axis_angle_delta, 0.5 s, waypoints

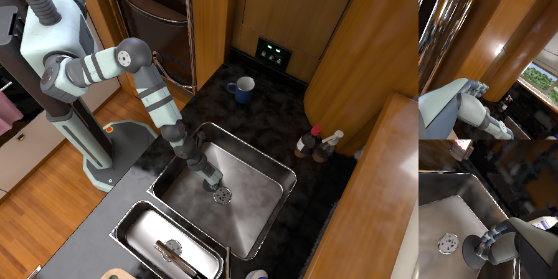R 498 -530 951, 0 1 -100, 71 -70 0, 11, tips 13 25 105, 18 48 106, 3 50 105, -10 43 102. L 434 73 1282, 17 -98 -9, -98 -18 5, 81, tips 13 10 103, 18 -89 104, 3 -89 105, -11 -90 102. Camera 423 -833 1856, 9 45 -89, 98 -18 1

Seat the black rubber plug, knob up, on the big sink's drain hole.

right position: 3.9 0.4 -10.6; rotation: -0.40 -0.90 0.19 0.2; gripper: 0.0; thumb: 0.1 1.3 -0.4; index: -0.1 -0.7 -0.3; middle: 0.1 -0.5 -0.2; ring: 0.0 0.1 0.0
left position: 0.0 -0.1 0.0; rotation: 0.17 -0.93 -0.32 0.1
